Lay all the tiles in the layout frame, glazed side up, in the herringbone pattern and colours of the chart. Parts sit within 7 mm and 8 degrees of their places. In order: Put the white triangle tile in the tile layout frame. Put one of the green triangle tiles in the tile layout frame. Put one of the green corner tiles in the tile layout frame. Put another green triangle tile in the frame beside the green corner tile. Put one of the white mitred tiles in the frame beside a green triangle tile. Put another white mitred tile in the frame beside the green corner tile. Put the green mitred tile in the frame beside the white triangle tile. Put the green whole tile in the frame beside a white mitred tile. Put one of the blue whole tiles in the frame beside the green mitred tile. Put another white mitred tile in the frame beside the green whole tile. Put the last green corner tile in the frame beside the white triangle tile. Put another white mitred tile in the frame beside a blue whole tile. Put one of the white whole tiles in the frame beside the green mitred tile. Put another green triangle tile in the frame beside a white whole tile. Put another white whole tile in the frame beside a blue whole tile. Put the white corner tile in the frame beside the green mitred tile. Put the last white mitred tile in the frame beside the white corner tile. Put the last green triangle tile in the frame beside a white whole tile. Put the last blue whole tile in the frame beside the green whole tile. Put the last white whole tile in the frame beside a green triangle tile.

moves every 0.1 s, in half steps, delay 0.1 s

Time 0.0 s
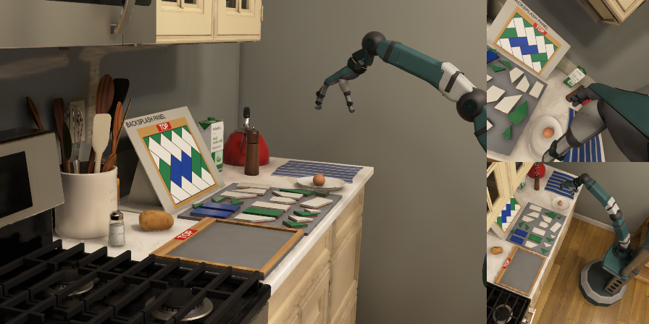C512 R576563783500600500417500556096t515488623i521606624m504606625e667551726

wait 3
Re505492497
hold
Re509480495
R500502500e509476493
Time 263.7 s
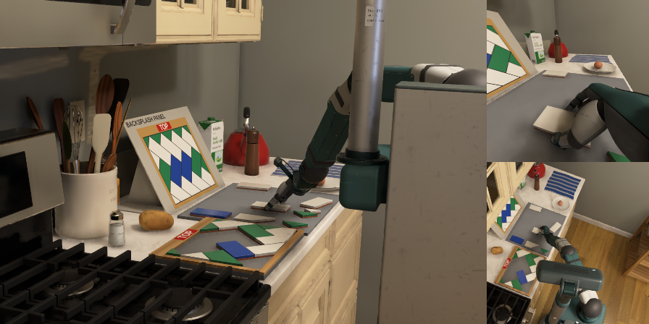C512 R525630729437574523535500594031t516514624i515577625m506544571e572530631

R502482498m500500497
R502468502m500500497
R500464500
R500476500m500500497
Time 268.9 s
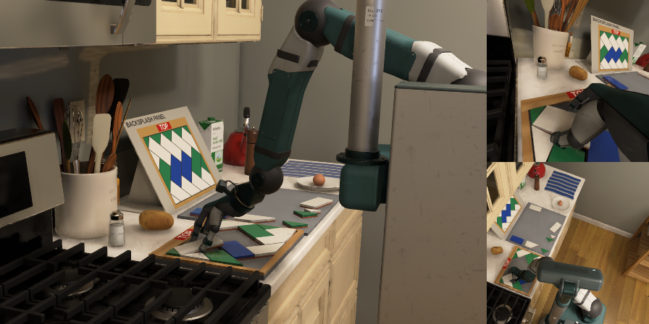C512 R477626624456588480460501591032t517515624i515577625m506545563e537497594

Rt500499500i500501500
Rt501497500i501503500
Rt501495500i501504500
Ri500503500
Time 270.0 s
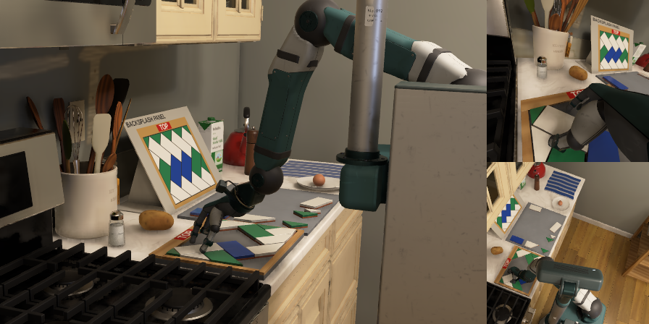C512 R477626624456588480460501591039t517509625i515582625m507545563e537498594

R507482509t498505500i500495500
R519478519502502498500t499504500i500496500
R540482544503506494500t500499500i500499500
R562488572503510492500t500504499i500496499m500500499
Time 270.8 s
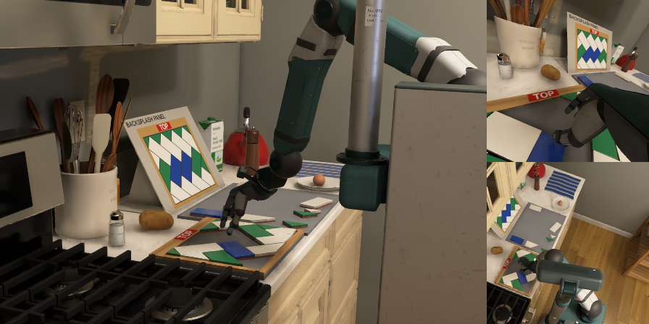C512 R495621645461591489470499595024t515519624i515573625m506544574e548492603

R584498600504514488500t500501500i500501500m500500501
R584498600504514488500t500501500
R584500598504512488500
R586500600504512488500
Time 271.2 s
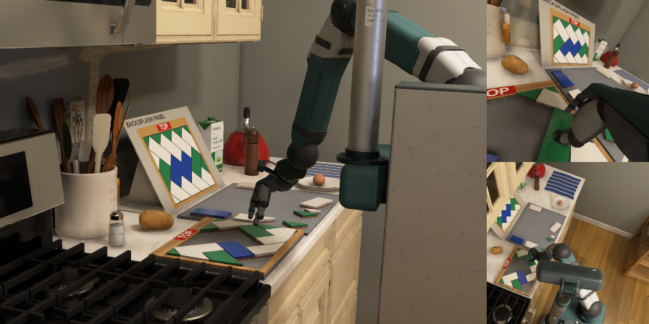C512 R512621666468594494479499598024t515520624i515574625m506543575e558492612

R584500600501512490500
R584500600501512490500
R586502600502510488500
R586506598502508488500
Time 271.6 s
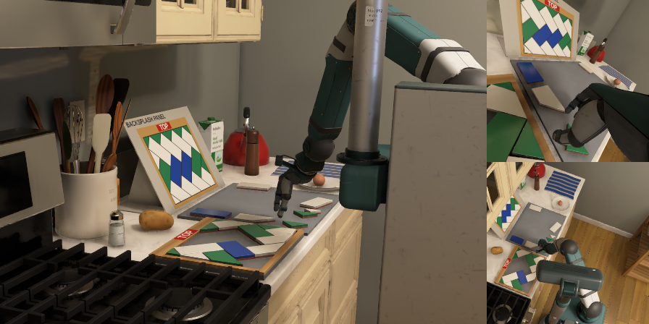C512 R529621686474597497487499599024t515520624i515574625m506543575e568494620

R583508595500508490500
R576510586499508492500
R562508570501506492500
R545506551
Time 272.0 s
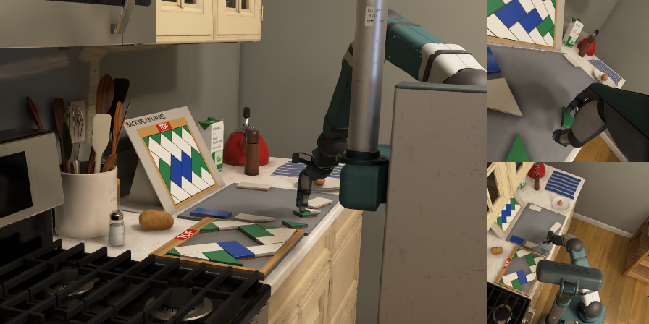C512 R546623705481598498493501600024t515520624i515574625m506544575e577501627

R526504528501502496500
hold
hold
hold
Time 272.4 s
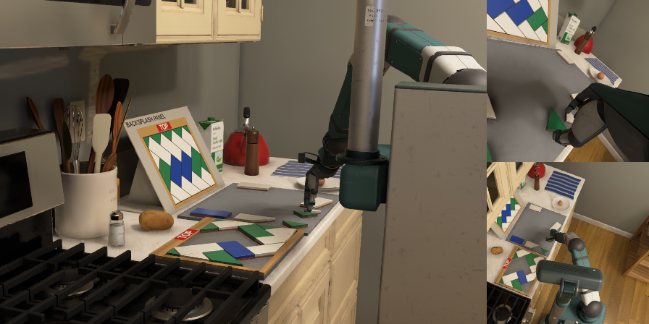C512 R550624710483599498494501600024t515520624i515574625m506544575e580504629

hold
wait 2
R496508499502500500500
R492520499502500502500
R492526499
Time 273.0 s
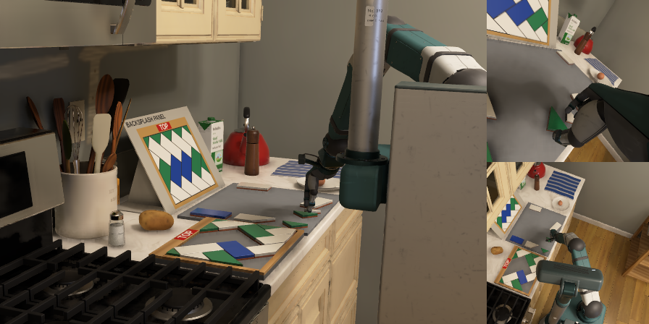C512 R550625710483599499493500600024t515520624i515574625m506544575e580505629

R492522499
R496516499
R498508500
R500504500
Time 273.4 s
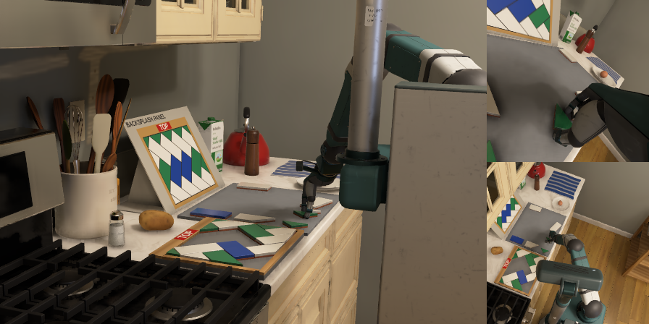C512 R548629710482598499494500600024t515520624i515574625m506544575e579509630

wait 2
Rt500505500i500495500
hold
Ri500495500
Rt500504500i500495500
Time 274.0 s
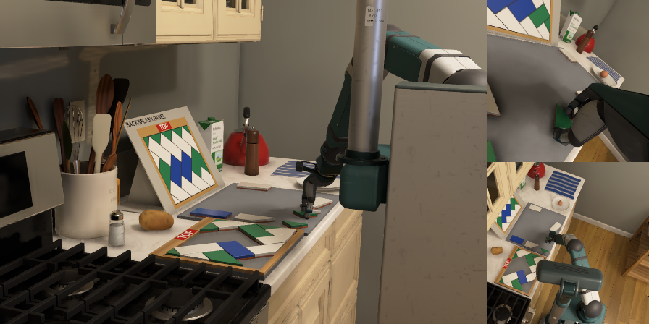C512 R548629710482598499494500600020t515522624i515571625m506543575e579509630

Rt500504500i500495500
Rt500505500i499500500
Rt500504499i500497499m500500499
Rt500507498i501493498m500500497
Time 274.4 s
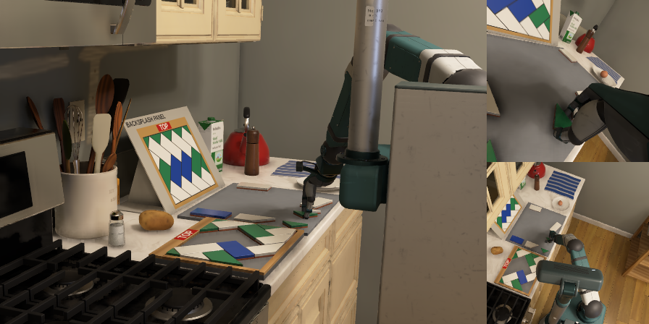C512 R548629710482598499494500600017t515524625i515568626m506544575e579509630

Rt501510497i502489497
Rt500509498i501491498m500500497
R500496500t500505499i501495499m500500497
R500486500t500503500i500497500m500500497
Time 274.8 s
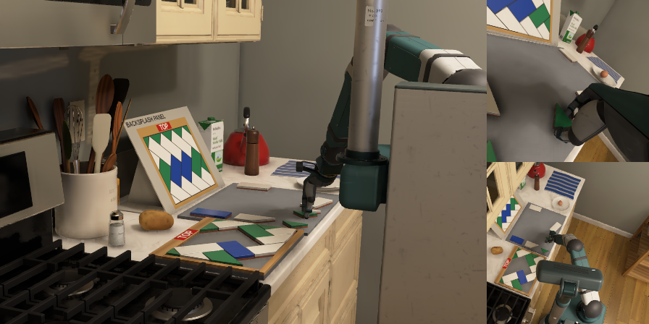C512 R548630710482598499494500600015t516525624i515567625m506544572e579509630

R500474500m500500497
R500466500i500496499m500500497
R500472500t500506499i500494499
R500486500
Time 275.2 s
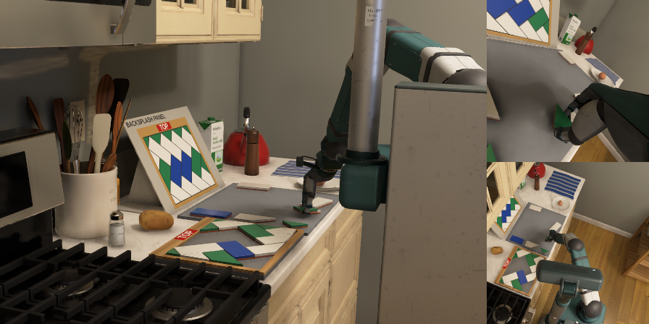C512 R548625710482598499494500600016t515525625i515567625m507544568e579505629

hold
hold
R492488487500498500500
R478478468500494498500
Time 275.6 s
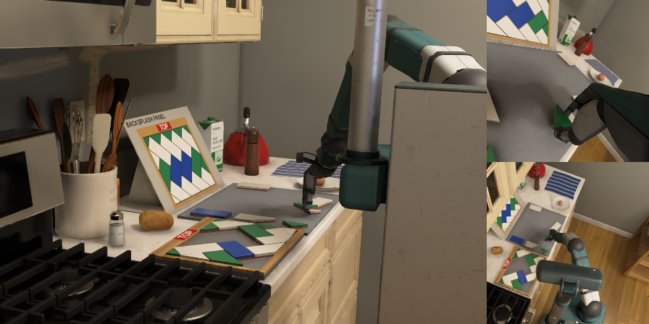C512 R548623710482598499494500600016t515525625i515567626m507544567e579504629

R457480439501486496500
R440492414501478496500
R430498402501476494500
R430502402501474496500t500507499i501494499
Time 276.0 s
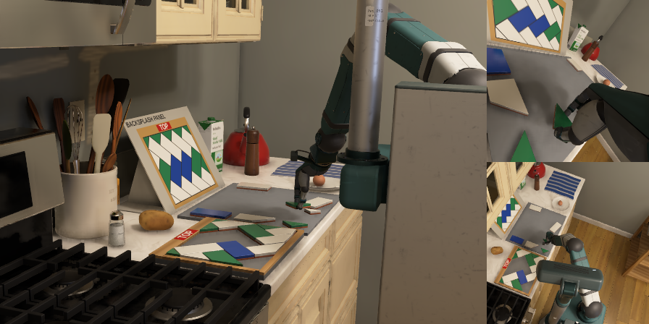C512 R540620698484599498484499599016t515525625i515567626m507544567e575497624

R443506421501480496500t500508498i501492498m500501499
R458508443500486498500t501509498i502491498m500501498
R476504472500492500500t501507498i502492498m500501498
Rt500505499i501495499m500500499
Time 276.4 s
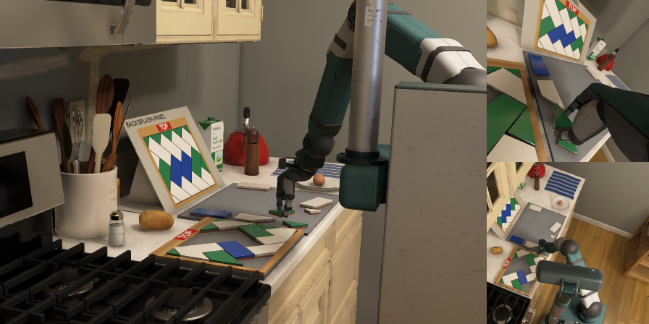C512 R529621682487599497469499595015t515526624i515567626m507544566e568493619

R496500497m500500501
hold
hold
hold
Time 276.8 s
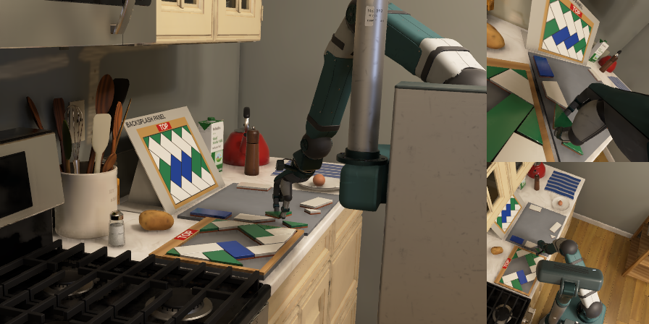C512 R528621681487599497468499595016t515525624i515567626m507545565e567493619

B503500500
B511500499
R502500502 B522500498
B534500497
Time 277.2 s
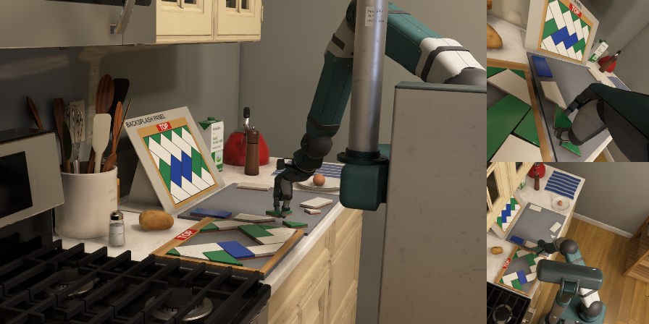C512 R529621683488599497468499595016t515525624i515567626m507545566e568493620

Rt501505499m500499501 B545500495
B553500495
B560500494
B565500494
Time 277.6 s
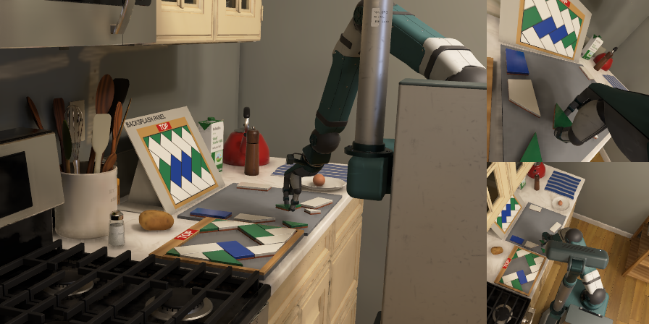C512 R537621703487599497470499595016t515525624i515567626m507544566e574493637

B567499493
B567499493
B565499495
B560500496
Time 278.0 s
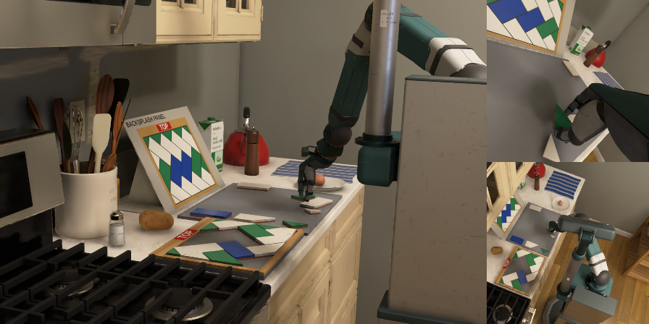C512 R550622731487599497472499596016t515525624i515567626m507544566e586493664

B553500496
B544500496
B535500496
B523500498
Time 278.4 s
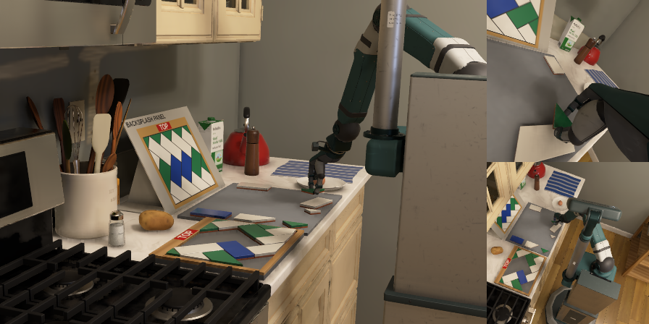C512 R559622751487599497473499596016t515525624i515567626m507544566e595493686

B511500499
hold
hold
hold
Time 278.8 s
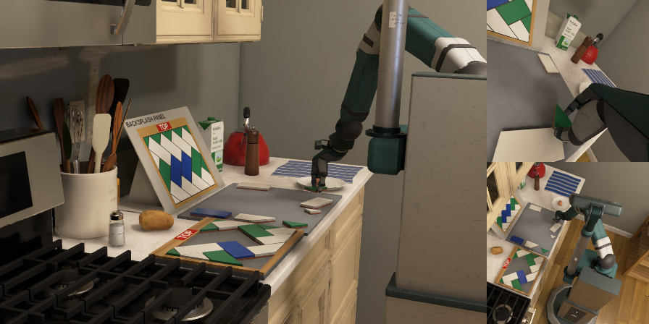C512 R561621755487599497473499596016t515525624i515567626m507544566e598493692

R502500502500500500500
hold
hold
R488488484500496500500
